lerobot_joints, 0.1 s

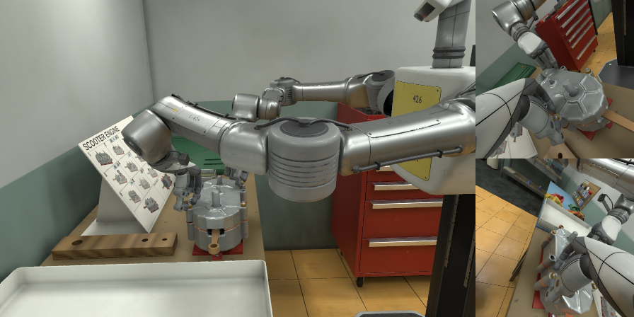R joints 70 60 -68 126 79 -51 10, 554 -72 891, 0 0 -100, 31 95 0, 9, tips 17 33 122, 18 69 124, 7 47 80, -11 44 71. L joints 78 38 -61 72 117 -81 -67, 685 73 892, 0 0 -100, 42 91 0, 9, tips 17 -32 122, 18 -69 123, 7 -47 79, -10 -44 71. Torso joints 620. Base. Camera 546 822 1243, 2 -96 -30, -100 -1 -4
{"right_j1.pos": 69.8, "right_j2.pos": 59.6, "right_j3.pos": -67.8, "right_j4.pos": 125.9, "right_j5.pos": 79.2, "right_j6.pos": -51.4, "right_j7.pos": 10.4, "right_grip.pos": 9, "right_thumb_x.pos": 16.8, "right_thumb_y.pos": 32.7, "right_thumb_z.pos": 122.0, "right_index_x.pos": 18.4, "right_index_y.pos": 69.2, "right_index_z.pos": 123.8, "right_middle_x.pos": 7.1, "right_middle_y.pos": 46.8, "right_middle_z.pos": 79.9, "right_ring_x.pos": -10.6, "right_ring_y.pos": 43.5, "right_ring_z.pos": 70.9, "left_j1.pos": 78.1, "left_j2.pos": 37.9, "left_j3.pos": -60.8, "left_j4.pos": 72.5, "left_j5.pos": 116.7, "left_j6.pos": -81.5, "left_j7.pos": -66.8, "left_grip.pos": 9, "left_thumb_x.pos": 16.7, "left_thumb_y.pos": -32.5, "left_thumb_z.pos": 122.2, "left_index_x.pos": 18.4, "left_index_y.pos": -68.9, "left_index_z.pos": 123.4, "left_middle_x.pos": 6.5, "left_middle_y.pos": -46.8, "left_middle_z.pos": 79.5, "left_ring_x.pos": -10.4, "left_ring_y.pos": -43.5, "left_ring_z.pos": 70.9, "t1.pos": 619.7, "forward.pos": 0.0, "left.pos": 0.0, "turn_left.pos": 0.0}

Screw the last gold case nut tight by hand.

{"right_j1.pos": 70.5, "right_j2.pos": 60.2, "right_j3.pos": -67.2, "right_j4.pos": 126.1, "right_j5.pos": 80.2, "right_j6.pos": -51.9, "right_j7.pos": 10.8, "right_grip.pos": 15, "right_thumb_x.pos": 15.8, "right_thumb_y.pos": 26.7, "right_thumb_z.pos": 122.0, "right_index_x.pos": 17.4, "right_index_y.pos": 74.2, "right_index_z.pos": 123.8, "right_middle_x.pos": 7.0, "right_middle_y.pos": 47.1, "right_middle_z.pos": 79.4, "right_ring_x.pos": -10.6, "right_ring_y.pos": 43.5, "right_ring_z.pos": 70.7, "left_j1.pos": 78.5, "left_j2.pos": 38.5, "left_j3.pos": -60.5, "left_j4.pos": 73.0, "left_j5.pos": 116.9, "left_j6.pos": -81.9, "left_j7.pos": -66.3, "left_grip.pos": 9, "left_thumb_x.pos": 16.6, "left_thumb_y.pos": -32.2, "left_thumb_z.pos": 122.2, "left_index_x.pos": 18.0, "left_index_y.pos": -69.0, "left_index_z.pos": 123.4, "left_middle_x.pos": 6.2, "left_middle_y.pos": -47.0, "left_middle_z.pos": 79.9, "left_ring_x.pos": -10.4, "left_ring_y.pos": -43.3, "left_ring_z.pos": 70.4, "t1.pos": 619.7, "forward.pos": 0.0, "left.pos": 0.0, "turn_left.pos": 0.0}
